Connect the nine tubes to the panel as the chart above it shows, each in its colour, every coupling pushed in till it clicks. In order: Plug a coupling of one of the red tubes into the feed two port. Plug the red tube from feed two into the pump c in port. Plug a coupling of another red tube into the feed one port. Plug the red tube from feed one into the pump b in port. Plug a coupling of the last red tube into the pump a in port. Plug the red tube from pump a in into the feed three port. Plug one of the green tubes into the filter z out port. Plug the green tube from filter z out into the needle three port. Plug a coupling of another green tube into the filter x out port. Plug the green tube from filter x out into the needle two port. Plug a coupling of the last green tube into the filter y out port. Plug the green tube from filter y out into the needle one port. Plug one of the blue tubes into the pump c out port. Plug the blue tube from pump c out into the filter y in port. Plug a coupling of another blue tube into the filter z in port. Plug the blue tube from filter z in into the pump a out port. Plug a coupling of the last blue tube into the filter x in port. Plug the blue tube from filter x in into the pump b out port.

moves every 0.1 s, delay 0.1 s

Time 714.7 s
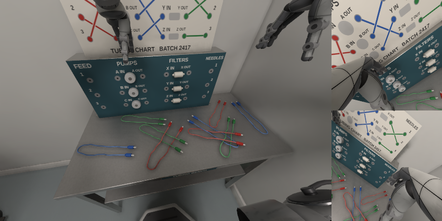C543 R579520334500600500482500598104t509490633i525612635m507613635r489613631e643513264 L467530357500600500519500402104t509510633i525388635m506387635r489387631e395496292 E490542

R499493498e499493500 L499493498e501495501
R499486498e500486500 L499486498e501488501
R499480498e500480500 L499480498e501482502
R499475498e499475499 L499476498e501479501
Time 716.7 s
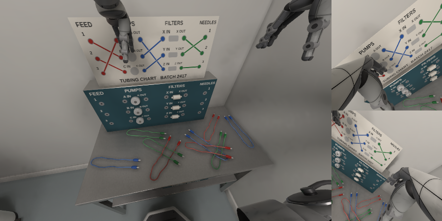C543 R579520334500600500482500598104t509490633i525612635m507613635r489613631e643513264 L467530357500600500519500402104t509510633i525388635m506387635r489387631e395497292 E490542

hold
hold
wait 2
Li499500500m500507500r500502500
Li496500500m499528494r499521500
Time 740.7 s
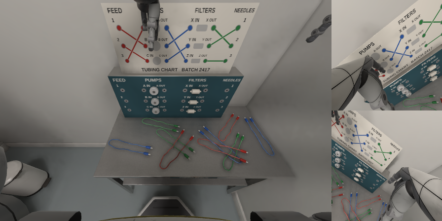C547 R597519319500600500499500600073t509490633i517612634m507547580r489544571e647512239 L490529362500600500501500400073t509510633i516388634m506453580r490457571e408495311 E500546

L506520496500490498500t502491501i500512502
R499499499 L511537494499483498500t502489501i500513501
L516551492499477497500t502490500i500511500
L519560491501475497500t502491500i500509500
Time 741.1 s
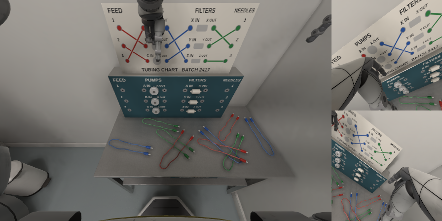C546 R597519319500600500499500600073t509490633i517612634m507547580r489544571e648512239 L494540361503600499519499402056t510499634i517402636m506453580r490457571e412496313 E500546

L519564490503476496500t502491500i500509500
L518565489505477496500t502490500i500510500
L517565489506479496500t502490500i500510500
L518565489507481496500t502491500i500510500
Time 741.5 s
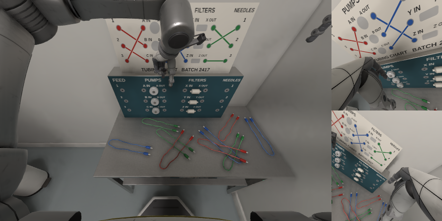C547 R596519319500600500499500600073t509490633i517612634m507547580r489544571e647511239 L502567357508600506551501414037t512487634i517414636m506453580r490457571e424503321 E500546

L518565489509483495500t502492500
L518565489510485494500t501493500i499506500
L517566489510487494500t501492500i499505500
L517566489511489493500t500498499i500508498r500499500
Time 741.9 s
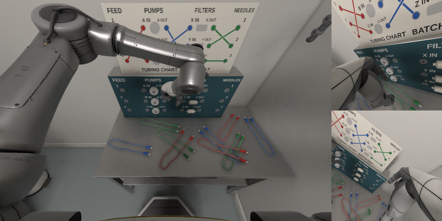C547 R596519319500600500499500600073t509490633i517612634m507547580r489544571e647511239 L511595354512597521570506429023t514477634i516423636m506453580r490457571e440517329 E500546

L516566489511491491500t501486497i503518495m500500497r500499498
L515566489511492489500t500499500i500501500m500499500r499500500
L515566490511493488500t500498500i500500501
L514566491510495488500t499504501i498491502m500500502r500500501
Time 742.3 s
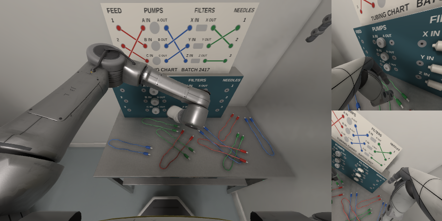C547 R596519319500600500499500600073t509490633i517612634m507547580r489544571e647511239 L518623351520590538580507441011t515470633i517432634m507453579r489457570e455538332 E500546

L513566491509496488500
L509559493507497490500
L506550495505498493500
L502535497
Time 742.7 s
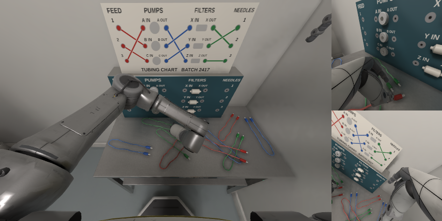C547 R596519319500600500499500600073t509490633i517612634m507547580r489544571e647511239 L524649348531582549584501446016t515472634i516427635m507453580r489456571e464561330 E500546

L500521499501500498500
L498509500
hold
hold
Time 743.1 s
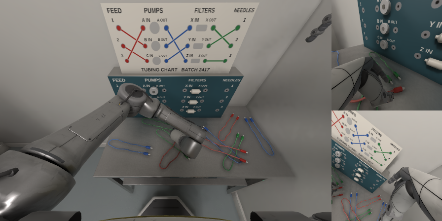C547 R596519319500600500499500600073t509490633i517612634m507547580r489544571e647511239 L525658348533580551584500446016t515472634i516426635m507453580r489456571e466569328 E500546

hold
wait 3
L498498499
hold
hold
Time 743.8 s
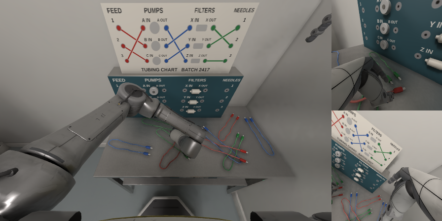C547 R596519319500600500499500600073t509490633i517612634m507547580r489544571e647511239 L524657348533580550584500446016t515472634i516426635m507453580r489456571e465569328 E500546

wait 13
L502502504t500499500i500501500
L506505511t500498500i500502500
L509509516t500492498i501508498m500500498r500500498
L510513518t500501500i500501500m500499500r500500501
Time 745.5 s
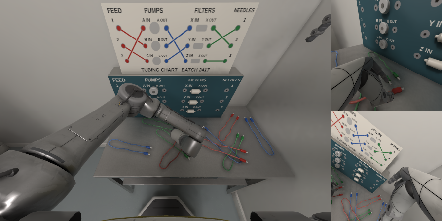C547 R596519319500600500499500600073t509490633i517612634m507547580r489544571e647511239 L526659351532580551584500446015t515471634i516427635m507453580r489456571e466570328 E500546

L506517513t500496499i500505499m500500499r500500499
L502518507t499503501i499497501m500500501r500500501
L500515501t500499500i500501500
L499509499t500502501i500497501
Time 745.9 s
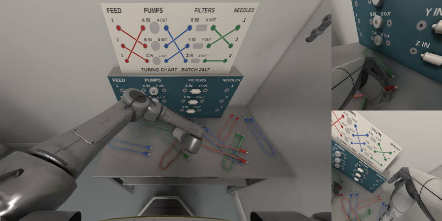C547 R596519319500600500499500600073t509490633i517612634m507547580r489544571e647511238 L529666356532580550584500446010t516468633i517431635m507453579r489456570e468575326 E500546

L499504499
L498502499
Lt499503501
hold
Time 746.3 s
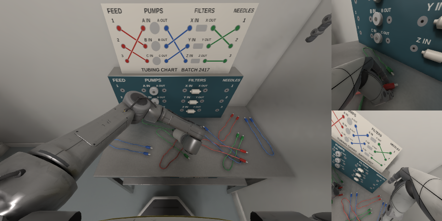C546 R596519319500600500499500600073t509490633i517612634m507547580r489544571e647511239 L529668357533580551584500446011t516468634i517429636m507453580r489456571e469576326 E500546

hold
Lt499504501
hold
hold
Lt499505501
hold
hold
Lt499505501
hold
Lt499506502
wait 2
Lt499507501
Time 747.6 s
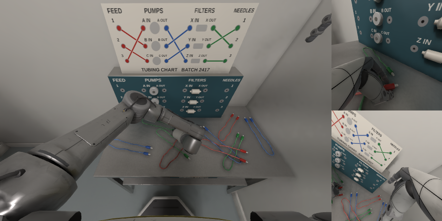C546 R596519319500600500499500600073t509490633i517612634m507547580r489544571e647511239 L529667357533580551584500446012t515469635i517429636m507453580r489456571e469576326 E500546

Lt501498500i500504500
L499502499t501494500i500505500
Li500506500
L497501501t501494500i500506500
Lt501493500i500506500
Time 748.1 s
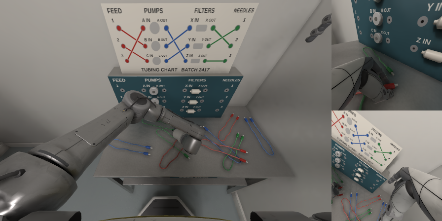C546 R596519319500600500499500600073t509490633i517612634m507547580r489544571e647511239 L529667357533580550584499446007t516466635i517433636m507453580r489456571e469576326 E500546

Lt500497499i500503499
Lt501485495i502514495m500500499r500500499
Lt503471488i505526488m500500496r500500497
Lt505460481i507535481
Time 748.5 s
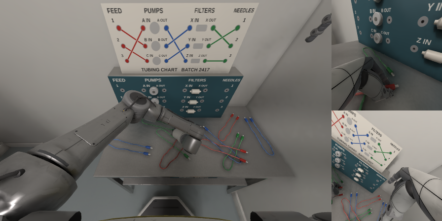C546 R596519319500600500499500600073t509490633i517612634m507547580r489544571e647511239 L529667357533580550584500446003t516464635i517437636m507453580r489456571e468576326 E500546

Lt505462481m500500497r500500497
Lt504462482i507535481m500500497r500500497
Lt505463482m500500497r500500497
L498500499t504463482m500500497r500500497
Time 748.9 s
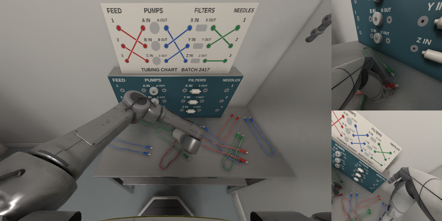C547 R596519319500600500499500600073t509490633i517612634m507547580r489544571e647511239 L528668357533580550584500446001t516462634i517437635m507453575r489456567e468576326 E500546

Lt505463482m500500497r500499497
Lt505463482m500500497r500499497
Lt505463482m500500497r500499497
Lt505463482m500500497
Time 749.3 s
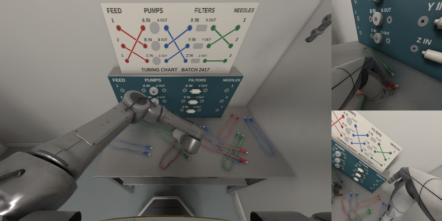C547 R596519319500600500499500600073t509490633i517612634m507547580r489544571e647511239 L528668357533580550584500446001t516462634i517437635m507453572r489456563e468576326 E500546

Lt505463482m500499497r500499498
Lt505463482r500498499
Lt505463482
Lt505463482
Lt505463482i507536480
Lt505463482
Lt505463482
Lt504463482
Lt504463482
Lt504463482
Lt504463482
Lt504463482
Lt504463482
Lt504463482
Lt504463482
Lt504463482
Lt504463482
Lt504463482
Lt504463482
Lt504463482
Lt504463482
Lt504463482
Lt504463482
Lt504463482
Lt504463482
Lt504463482
Lt504463482
Lt504463482
L498498499t504463482
L498494499t504463482
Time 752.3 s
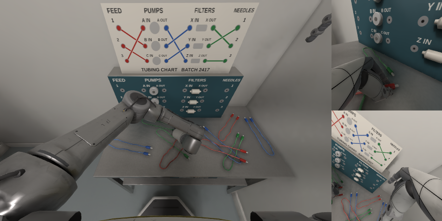C547 R596519319500600500499500600073t509490633i517612634m507547580r489544571e647511239 L528668357533580551584500446002t516462634i517437635m507451568r489453560e468576326 E500546

L499484499503500499500t504467485i506532484
L498473498506500496500t502475490i504525489m500499499r499500499e494488505
L495467491505499493500t502482494i503518493
L491465482503497490500t502478492i503522491
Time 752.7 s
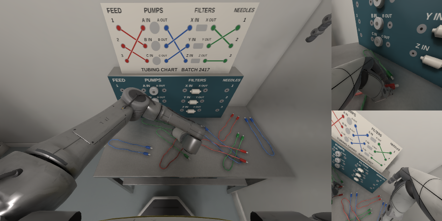C547 R596519319500600500499500600073t509490633i517612634m507547580r489544571e647511239 L528662357534577554584500446002t516462634i518437636m507451568r489453560e467573327 E500546

L486467471497494487500t503474489i503526488m500501500
L480471460489492486500t504469487i505529486r500500501
L476476454483491485500t504466484i506532483
L474478453480491484500t505463482i507535481
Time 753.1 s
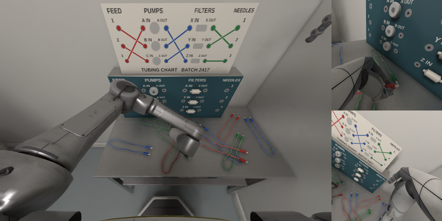C547 R596519319500600500499500600073t509490633i517612634m507547580r489544571e647511239 L523648346543573553586483453002t516463634i517437635m507451567r488453560e457566331 E500546

L472479456478491482500t505463482i508536481
L471480459475492481500t505463482
L469482465474493479500t505463482
L469485470473495478500t505463482i508536480
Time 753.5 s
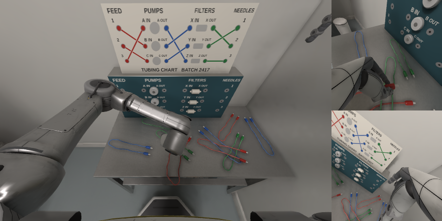C547 R596519319500600500499500600073t509490633i517612634m507547580r489544571e647512239 L511638325558574534581446477002t516462634i517437636m507452567r488453560e426567330 E500546

L468488477474497476500t505463482
L468490483475498475500t505463482
L466492490478498472500t505463482
L465495497482497470500t505463482
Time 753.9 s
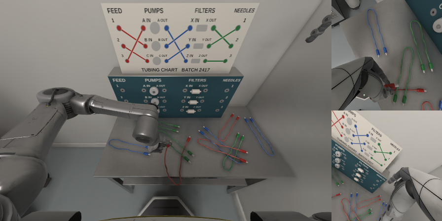C547 R596519319500600500499500600073t509490633i517612634m507547580r489544571e648512239 L501634316577562516562422503002t516462634i517437635m507452567r488453560e398569320 E500546

L463497507487495470500t505463482
L462499516492493471500t505463482
L459500526497491476500t505463482
L456500534501489481500t505463482
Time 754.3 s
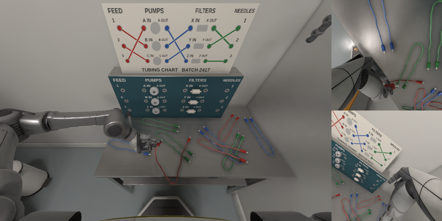C546 R597519319500600500499500600073t509490633i517612634m507547580r489544571e648512239 L488631318595529512526406523002t516462634i517437635m507452567r488453560e369573294 E500546

L455499538503488485500t505463482
L454499540503488487500t505463482
L454499540504488488500t504463482
L455499539505487489500t504463482
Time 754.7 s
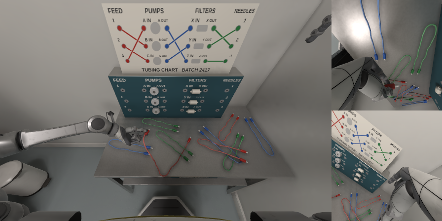C546 R597519319500600500499500600073t509490633i517612634m507547580r489544571e648512239 L470630333596508527501403524002t516462634i517437635m507452567r488453560e358577274 E500546

L456499539506486490500t504463482
L457499539506486492500t504463482
L456499540506485493500t504463482
L456498540507484494500t504463482
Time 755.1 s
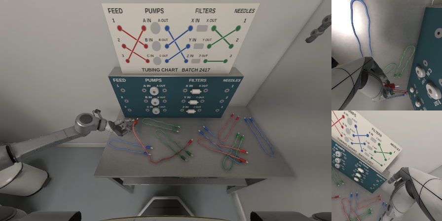C546 R597519319500600500499500600073t509490633i517612634m507547580r489544571e648512239 L450629353589492545484402514002t516462634i517437635m507452567r488453560e356587262 E500546

L459498539506485495500t504463482
L465499538506487496500t504463482
L475499537504490497500t504463482
L485499534502494498500t504463482
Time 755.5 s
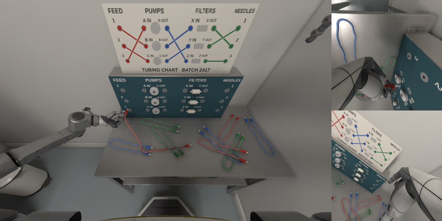C546 R597519319500600500499500600073t509490633i517612634m507547580r489544571e648512239 L435628368580483558476403504002t516462634i517437635m507452567r488453560e358592260 E500546

L494499527501497499500t504463483
L498499518t504463483
L499499509t504464483
L500498502500499500500t503472488i506529486r500500499
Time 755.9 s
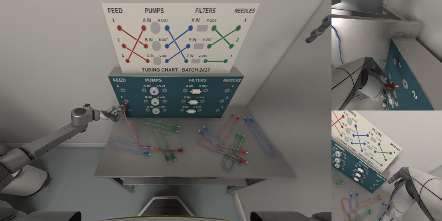C547 R597519319500600500499500600073t509490633i517612634m507547580r489544571e648512239 L431628380576480561474403500002t516462634i517437635m507452567r488453560e362596266 E500546

Lt501480493i504521491m500499499
Lt501483494i503518493m500499500
Lt501483494
Lt501482494
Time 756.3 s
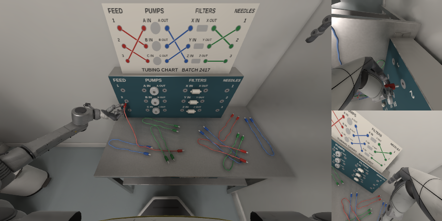C546 R597519319500600500499500600073t509490633i517612634m507547580r489544571e648512239 L431627380576480562474403500003t516463635i517437636m507451566r488453559e362596267 E500546

L500500499t501482494
Lt501482494m500501501r500500501
Lt501481494
Lt501482494
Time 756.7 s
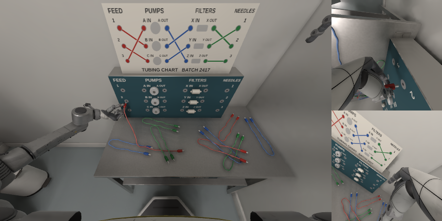C547 R597519319500600500499500600073t509490633i517612634m507547580r489544571e648512239 L431628380576480562474403500003t516463634i517437636m507451567r488453560e362596266 E500546

Lt501481494
Lt501481494
Lt501481494
Lt501481494
Lt501481494
Lt501481494
Lt501481494
Lt501481494
Lt501481494
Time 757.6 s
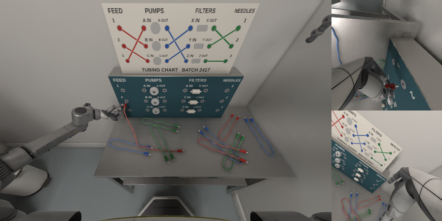C546 R597519319500600500499500600073t509490633i517612634m507547580r489544571e648512239 L431628380576480562474403500003t516463635i517437636m507452568r488453560e362596266 E500546

Lt501481494
Lt501481494
Lt501481494
Lt501481494
Lt501481494
Lt501481494
L500499500t501481494
L500498503498499500500t501481494
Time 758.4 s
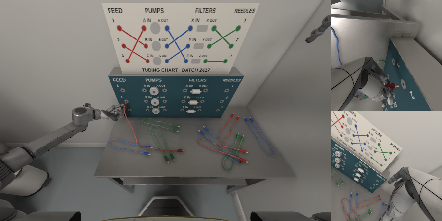C546 R597519319500600500499500600073t509490633i517612634m507547580r489544571e648512239 L431628380576480562474403500003t516463635i517437636m507452568r488453560e362596266 E500546

L501498505496498500500t501481494
L501497507496498500500t501481494
L500498507t501481494
L500498506499500500500t501481493
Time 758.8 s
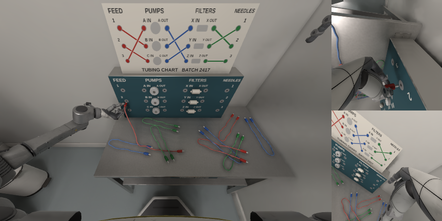C546 R597519319500600500499500600073t509490633i517612634m507547580r489544571e648512239 L431627382574482564474403504003t516463635i517437636m507452568r488453560e362594269 E500546

L500498505t501481493
L500499505t501481494
L500499505t501482494
L500499505t501480493i504520492
